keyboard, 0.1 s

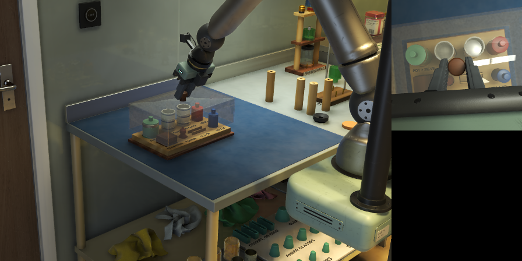R -23 592 1683, -33 87 38, 75 -1 67, 26. Camera 738, 1 39 92, 100 -3 0

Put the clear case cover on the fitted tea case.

> x10
